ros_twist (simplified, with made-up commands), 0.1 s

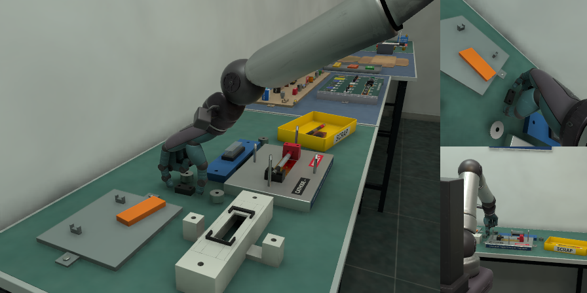R 706 147 18, 0 0 -100, 97 23 0, 34, tips 15 13 125, 15 79 125, 6 44 74, -10 40 66, -22 40 60. Camera 269 613 346, 56 -75 -36, -80 -60 0

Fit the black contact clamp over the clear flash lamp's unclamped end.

twist: {linear: {x: -0.002, y: 0.002, z: -0.003}, angular: {x: 0.00, y: 0.00, z: 0.00}}
gripper: {position: 0.029}
thumb: {thumb_x: 0.000, thumb_y: 0.000, thumb_z: 0.000}
index: {index_x: 0.000, index_y: -0.011, index_z: 0.000}
middle: {middle_x: 0.000, middle_y: 0.000, middle_z: 0.000}
ring: {ring_x: 0.000, ring_y: 0.000, ring_z: 0.000}
little: {little_x: 0.000, little_y: 0.000, little_z: 0.000}
